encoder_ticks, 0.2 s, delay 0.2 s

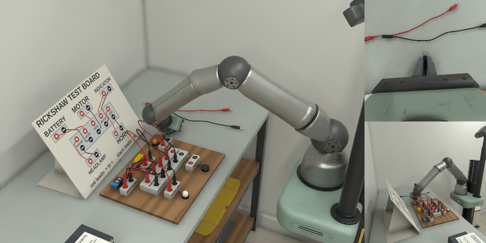R joints -24 49 -17 87 -38 63 -54, 611 -34 18, -1 -74 -68, -100 2 0, 10. Torso joints 440. Camera -100 1265 1048, 39 -73 -56, -89 -46 -2
1772,2608,1853,3039,1617,2765,1431,10,440

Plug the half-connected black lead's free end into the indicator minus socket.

1785,2516,1879,3034,1656,2820,1366,0,440
